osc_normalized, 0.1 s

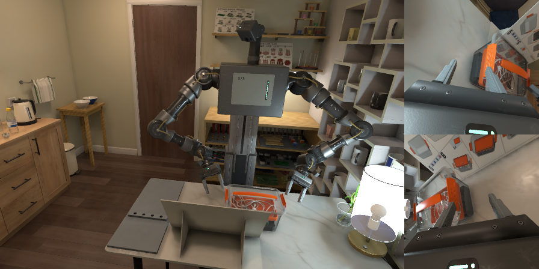R 359 -166 137, 65 34 -68, -4 -88 -47, 76. L 376 229 137, 63 -38 -68, -3 -88 47, 66. Base. Camera 1417 -173 838, -93 -6 -36, -8 100 3

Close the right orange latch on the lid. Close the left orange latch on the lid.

[-0.080, -0.039, 0.062, 0.000, 0.000, 0.000, -0.98, -0.080, 0.048, 0.060, -0.007, 0.000, 0.000, -0.86, 0.000, 0.000, 0.000]
